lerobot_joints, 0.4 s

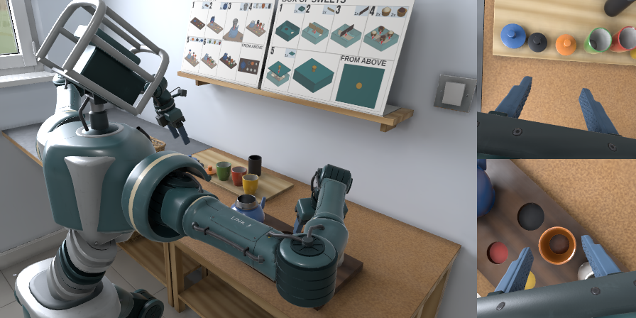R joints 72 94 -70 120 -76 68 -30, 380 -355 83, 26 34 -90, 80 -59 0, 69. L joints 128 61 -111 124 -85 76 52, 429 226 175, 37 -8 -93, -18 -98 1, 68. Torso joints 265. Base. Camera -341 -761 631, 67 62 -40, 68 -73 1
{"right_j1.pos": 71.5, "right_j2.pos": 94.2, "right_j3.pos": -70.2, "right_j4.pos": 119.8, "right_j5.pos": -75.8, "right_j6.pos": 68.2, "right_j7.pos": -30.0, "right_grip.pos": 63, "left_j1.pos": 128.1, "left_j2.pos": 61.1, "left_j3.pos": -111.3, "left_j4.pos": 124.1, "left_j5.pos": -85.1, "left_j6.pos": 76.1, "left_j7.pos": 51.5, "left_grip.pos": 62, "t1.pos": 264.9, "forward.pos": 0.0, "left.pos": 0.0, "turn_left.pos": 0.0}

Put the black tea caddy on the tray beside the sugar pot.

{"right_j1.pos": 73.3, "right_j2.pos": 94.7, "right_j3.pos": -67.4, "right_j4.pos": 119.4, "right_j5.pos": -73.5, "right_j6.pos": 72.2, "right_j7.pos": -29.9, "right_grip.pos": 63, "left_j1.pos": 128.1, "left_j2.pos": 61.1, "left_j3.pos": -111.3, "left_j4.pos": 124.1, "left_j5.pos": -85.1, "left_j6.pos": 76.1, "left_j7.pos": 51.5, "left_grip.pos": 62, "t1.pos": 264.9, "forward.pos": 0.0, "left.pos": 0.0, "turn_left.pos": 0.0}
